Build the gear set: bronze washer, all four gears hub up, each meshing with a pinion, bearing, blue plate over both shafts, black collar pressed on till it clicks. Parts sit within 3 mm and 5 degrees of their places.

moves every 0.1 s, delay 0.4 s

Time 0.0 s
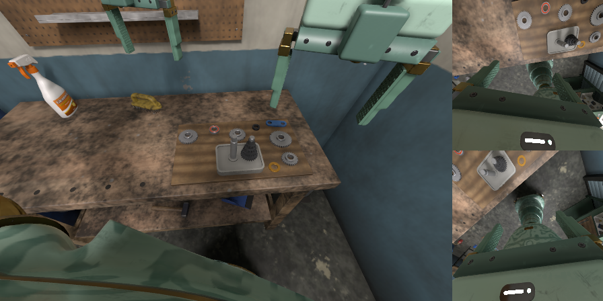C552 R534540299500600500595500469110e598499268 L462540347500600500595500469110e404505309

hold
L500499499 B501498499
B504491498
R501500499 B509483496
B513475493
B516467491
B520460489
R501499499 B523455488
L502500500 B524451487
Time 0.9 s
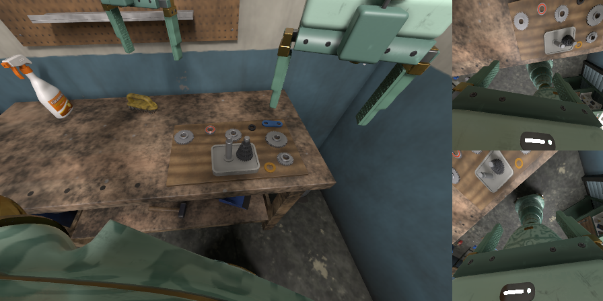C552 R535540299501600500595499469110e597499269 L462540347501600500595499469110e403505308

B525449486
B526448486
B526448486
B524451487
B522454488
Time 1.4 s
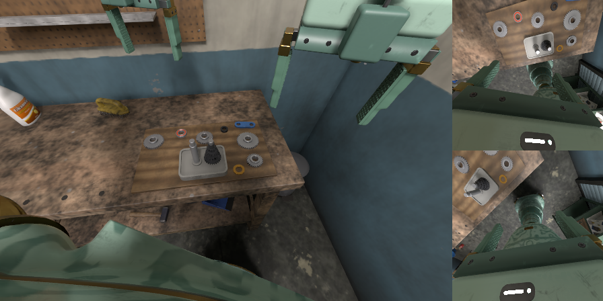C552 R534540299500600500595500469110e595499268 L462541347500600500595499469110e400505307

B520459489
B517466491
B514474493
B509482495
B505491497
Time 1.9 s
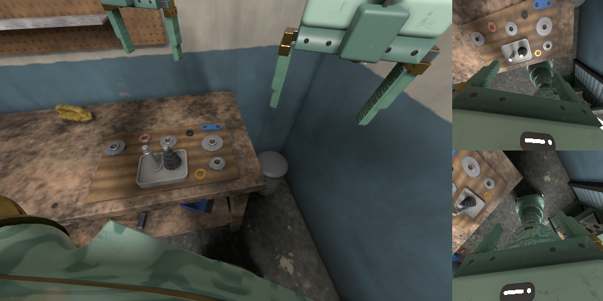C552 R534540299500600500595500469110e598499268 L462541347500600500595500469110e404505308

hold
hold
hold
hold
L501501499500500500460
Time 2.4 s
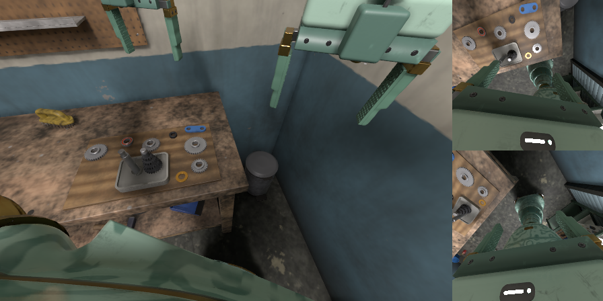C552 R534540299500600500595500469110e597499268 L462540347500600500595500469110e403505308

L500511495498499500460
L499523490495497500460
L499536486491495501481
L500546482489494501500
L500551480488494501500
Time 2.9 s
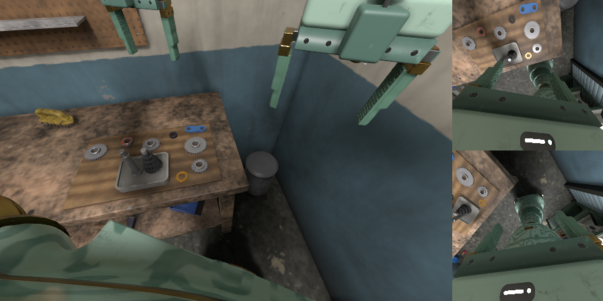C552 R534540299500600500595500469110e598499268 L462541346500600499595499469081e404505309

L499552479488494501500
L499551480488494501500
L500551481488494502500
L500552482489494502500
L500553482489494502500
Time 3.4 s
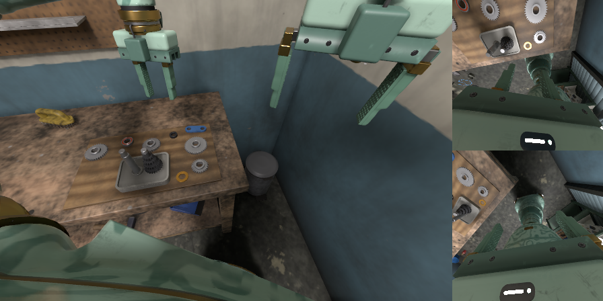C552 R534540299500600500595500469110e598499268 L462561339500599484597497478051e401513311

L500552483489495502500
L500551485489495503500
L500551487490495503500
L500548489492496502500
L500538493495498501500
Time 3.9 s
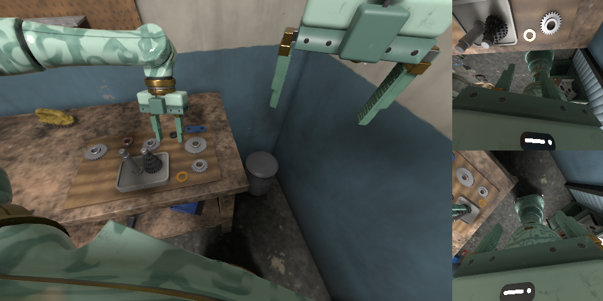C552 R534540299500600500595500469110e598499268 L462592328499592460600497491051e400527315

L500526496
L500515499
L500508500
L500503500
L500501499
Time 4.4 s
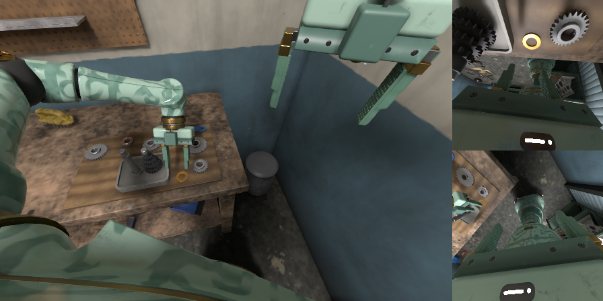C552 R534540299500600500595500469110e598499268 L462617322498584446600501497051e406540319

hold
L500500500
hold
hold
L500508500
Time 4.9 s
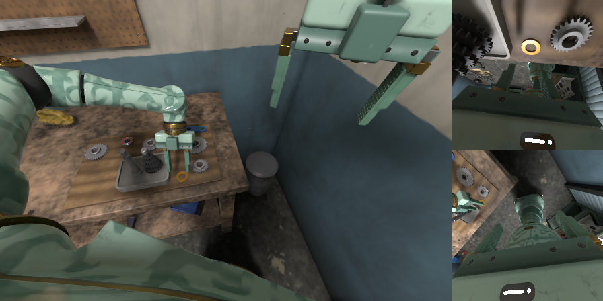C552 R534540299500600500595500469110e598499268 L462620322498585447600500497051e406542319

L500517501
L500523501
L500524501
L500519500
L500512499
L500507499
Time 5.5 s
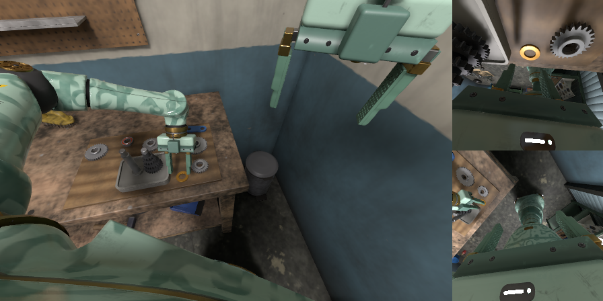C552 R534540299500600500595500469110e598499268 L462625323498585447600500497051e407545320

L500503500
L500501500
hold
L500501499
hold
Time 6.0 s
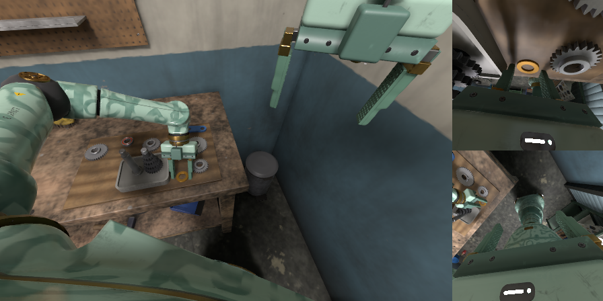C552 R534540299500600500595500469110e598499268 L462633323498585447600500497051e410550320

hold
L500501499500499500478
hold
L500501499500500500500
hold
L499494499
L499483499
L500468500
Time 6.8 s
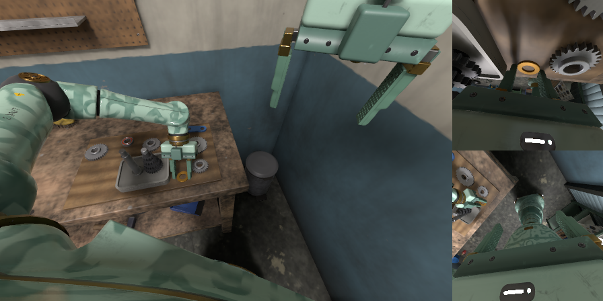C552 R534540299500600500595500469110e598499268 L462633323499585447600500498043e409550320

L500455500
L499451500499498500500
L498455500499494500500
L494464500499487501500
L489471500499479501500
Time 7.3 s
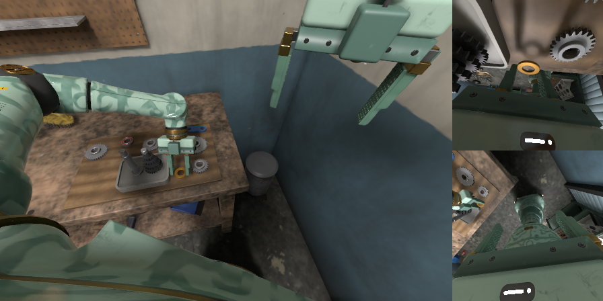C552 R534540299500600500595500469110e598499268 L462624323499585447600500498043e407546319

L485477501500473500500
L482480501500471500500
L479481502499471500500
L478483502499471500500
L478485503500471500500
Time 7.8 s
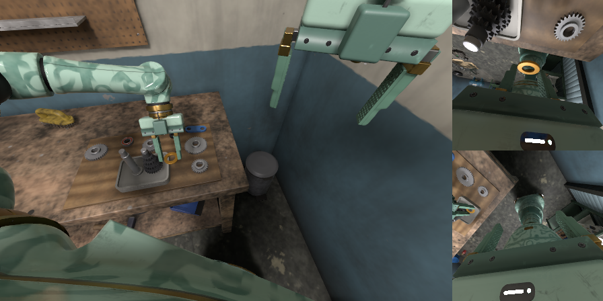C552 R534540299500600500595500469110e598499268 L458604323511585449598500522043e397535314

L477486503500472500500
L476487503500472500500
L475489503500471500500
L475490503500471500500
L474492503500471500500
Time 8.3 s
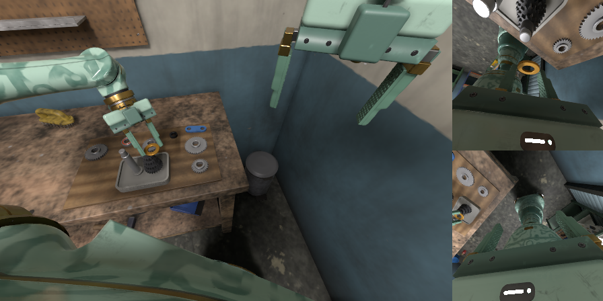C552 R534540299500600500595500469110e598499268 L447595324537585462572500570043e380536295

L473495504500472500500e490517462
L474499503500474500500
L479505503500479500500
L484511502500488500500
L490512501
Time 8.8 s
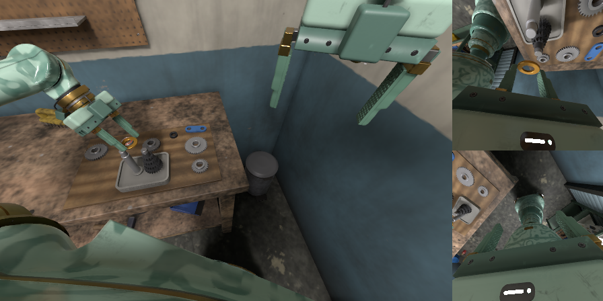C552 R534540299500600500595500469110e598499268 L435590326551585484530500595043e369543274

L496509500
L499505500
L500502500
hold
L501500499
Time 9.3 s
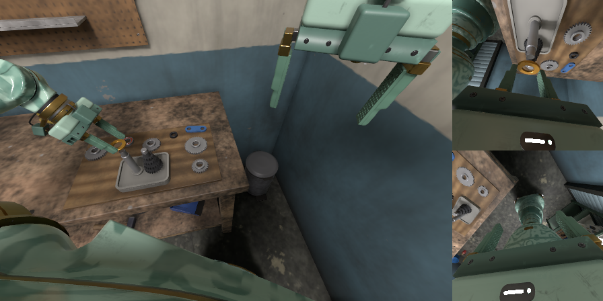C552 R534540299500600500595500469110e598499268 L424594328553585500500500600043e367548261

hold
hold
hold
hold
hold
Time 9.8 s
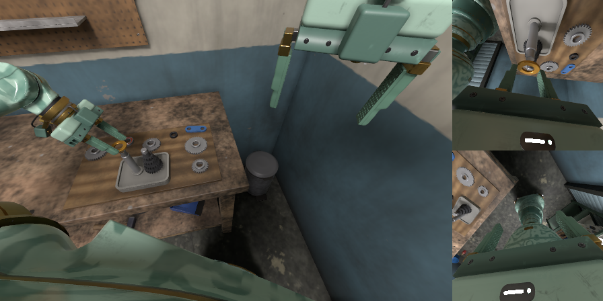C552 R534540299500600500595500469110e598499268 L425595328553585500500500600043e367548261

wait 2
L499504500
L499508500
L499511499
L500513499
L500516500e500504499
L500519500e501506501
L500524500
L500530499
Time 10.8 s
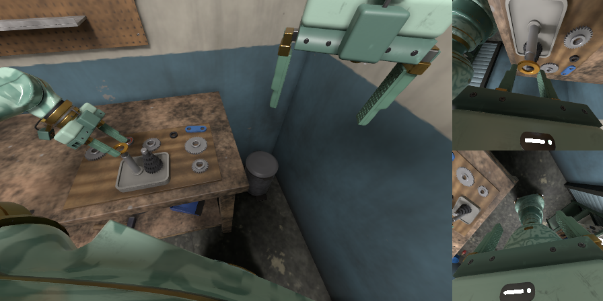C552 R534540299500600500595500469110e598499268 L424598328553585500500500600043e367548261

L500538499e500489510
L500540499e501484517
L500534499e502488517
L500524499e503495514
L500514499e502497510
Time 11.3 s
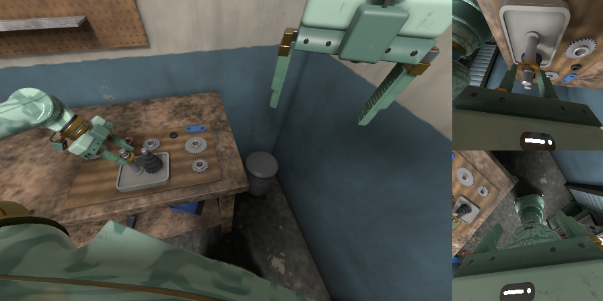C552 R534540299500600500595500469110e598499268 L424610328554584500500500600043e368550263

L500508499e501497506
L501504499
hold
L500500499
hold
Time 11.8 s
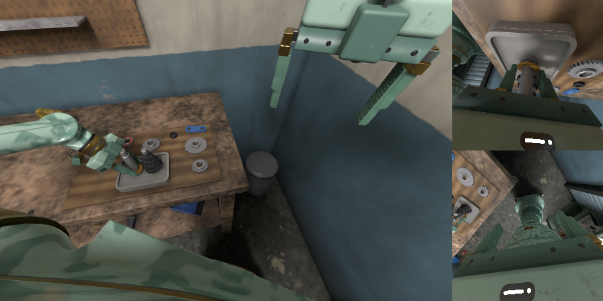C552 R534540299500600500595500469110e598499268 L424625328553585500500500600042e369544270

hold
L500500499500500500512
hold
L501500500
hold
L500494500
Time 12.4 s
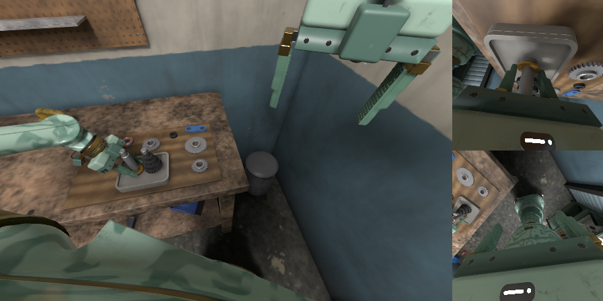C552 R534540299500600500595500469110e598499268 L424627328553585500500500600042e369544271

L499483500
L500469499
L501457499
L507452500500502500500
L517453502499506500500
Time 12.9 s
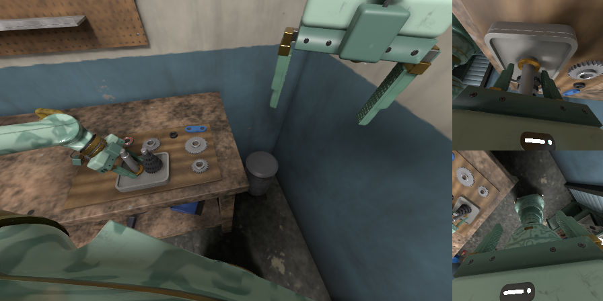C552 R534540299500600500595500469110e598499268 L424625327553585500500500600054e369544270

L530462504499508500500
L543475506500509500500
L550489506500509500500
L552500506499509500500
L552509507500509499500
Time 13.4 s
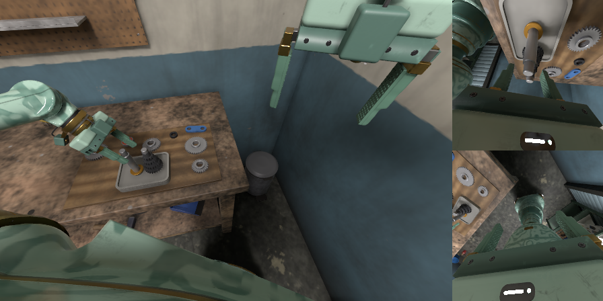C552 R534540299500600500595500469110e598499268 L429602328553585498505500600054e368542266

L551516507500509499500e524496547
L549522506500509499500e529497546
L545526506501509500500
L540532504501508500500
L533537503501507500500
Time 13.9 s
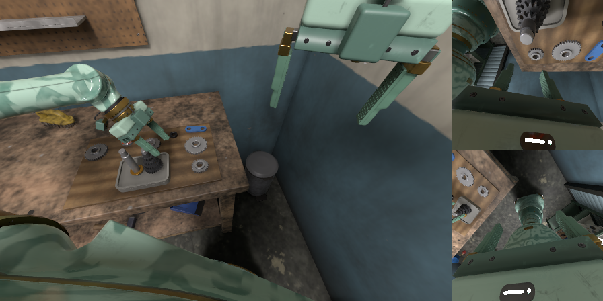C552 R534540299500600500595500469110e598499268 L455601332552585488522500598054e375540287

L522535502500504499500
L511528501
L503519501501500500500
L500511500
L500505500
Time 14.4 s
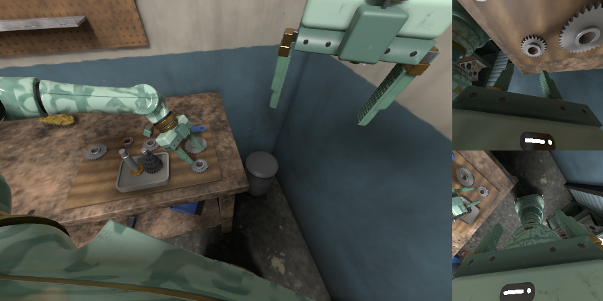C552 R534540299500600500595500469110e598499268 L476617334549585480536501593054e391543309

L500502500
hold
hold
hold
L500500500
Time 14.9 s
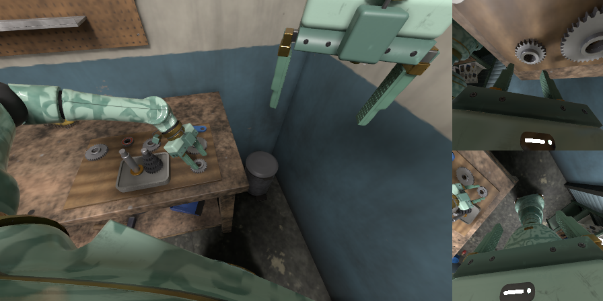C552 R534540299500600500595500469110e598499268 L478625335549585481536500593054e396547312

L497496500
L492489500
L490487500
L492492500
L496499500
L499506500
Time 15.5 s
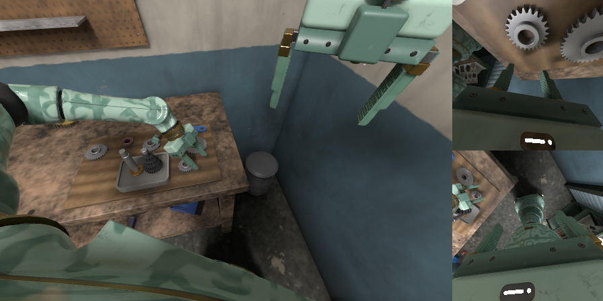C552 R534540299500600500595500469110e598500268 L478625335549585481536500593054e395547311

L500509500
L500507500
L500503500
L500501499
hold
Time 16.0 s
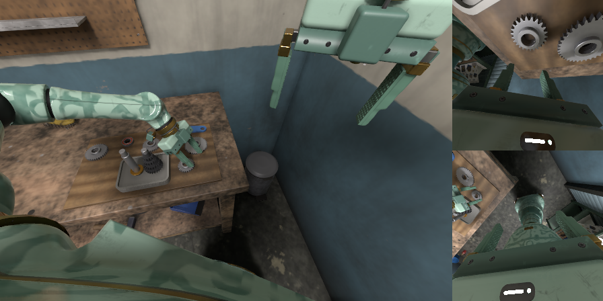C552 R534540299500600500595500469110e598500268 L474622335549585481536500593054e393546310

hold
L500500500
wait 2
L500488499500502500500
L499476499500506500500
L496467500500513500500
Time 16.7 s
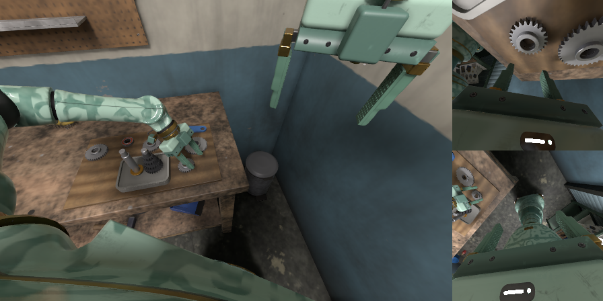C552 R534540299500600500595500469110e598500268 L474625335549585481536500593054e393547310

L493466499500518500500e502486503
L488479500500518500500e503491503
L484496500499517500500e502498502
L482516500499519500500e506506505
L483530500500520500500e512512509
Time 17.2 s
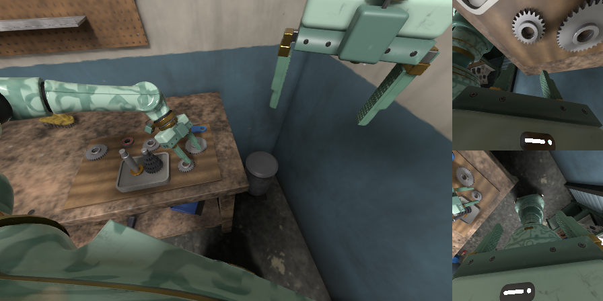C552 R534540299500600500595500469110e598499268 L473614335546585475549500587054e393544310

L489530500500515500500
L495523500500508501500
L498515499500504501500
L500508499
L500503500
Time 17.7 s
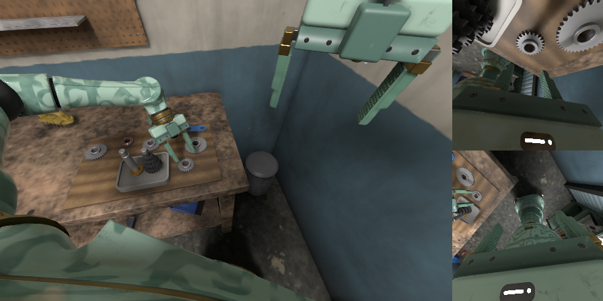C552 R534540299500600500595500469110e598499268 L466617335537585461573500568054e396544312

L500501500
hold
hold
hold
L500507499
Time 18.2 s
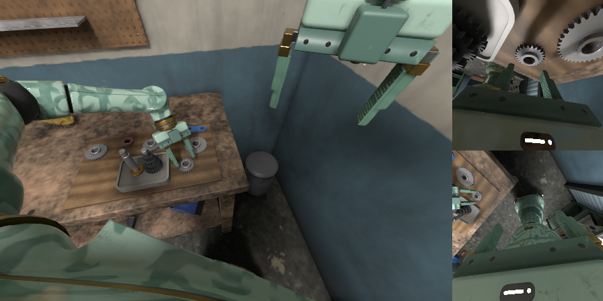C552 R534540299500600500595500469110e598500268 L464625335533585458579500562054e399548314

L500514499
L500513500
L500507500
L500503499
L500501499500500500468
L500501500
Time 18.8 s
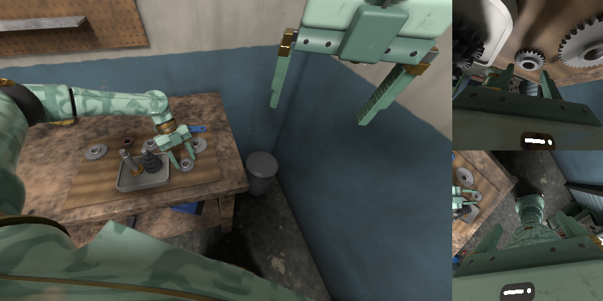C552 R534540299500600500595500469110e598500268 L464628335533585458578500562054e399549314

hold
hold
L500498500
L500489500
L500477500501499500500
